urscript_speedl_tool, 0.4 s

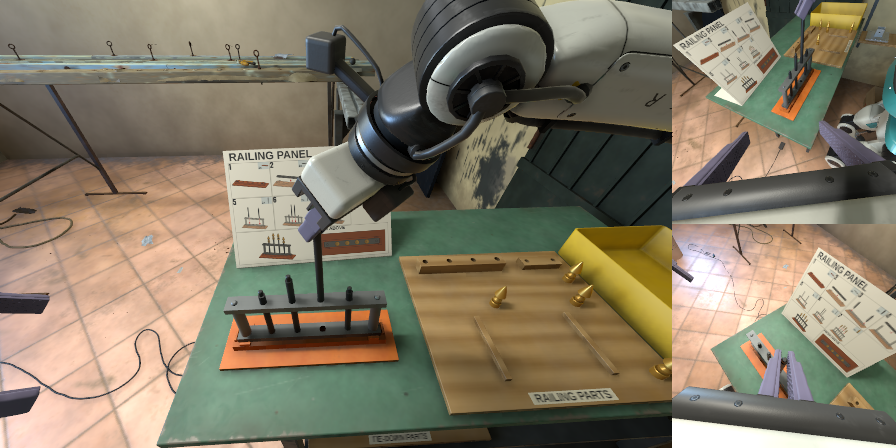R -31 228 276, -42 82 39, 68 -1 73, 11. L -353 293 144, 56 71 43, 61 0 -79, 128. Base. Camera 524, 0 63 78, 100 0 0

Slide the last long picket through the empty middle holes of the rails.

speedl(in_tool([-0.067, 0.002, 0.094, 0.00, 0.00, 0.00]), a=5) # right
rq_move(255) # right
speedl(in_tool([0.000, 0.000, 0.000, 0.00, 0.00, 0.00]), a=5) # left
rq_move(0) # left
set_base([0.000, 0.000, 0.000])
